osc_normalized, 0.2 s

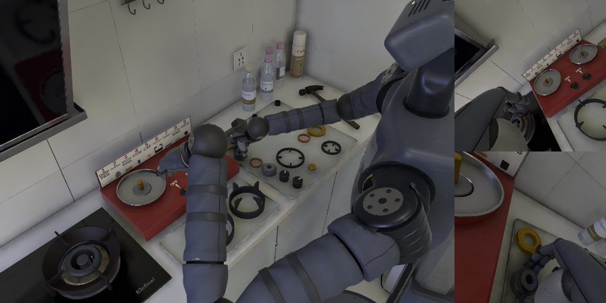R 549 -331 22, 0 0 -100, 74 -67 0, 36, tips 16 21 124, 24 74 125, 6 72 125, -10 40 63, -21 39 57. L 494 150 365, 0 0 -100, -91 41 0, 96, tips 15 12 123, 21 -106 124, 4 -106 125, -13 -107 122, -28 -104 102. Base. Camera 158 682 1026, 30 -68 -67, -93 -38 -3

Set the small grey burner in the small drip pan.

[0.003, 0.005, 0.087, 0.000, 0.000, 0.000, 0.55, -0.005, 0.007, -0.002, 0.001, -0.014, -0.001, 0.000, -0.014, -0.003, 0.000, 0.000, -0.016, 0.000, 0.007, -0.008, 0.000, 0.000, 0.000, 0.000, 0.000, 0.000, -1.00, 0.000, 0.000, 0.000, 0.000, 0.000, 0.000, 0.000, 0.000, 0.000, 0.000, 0.000, 0.000, 0.000, 0.000, 0.000, 0.000, 0.000, 0.000]
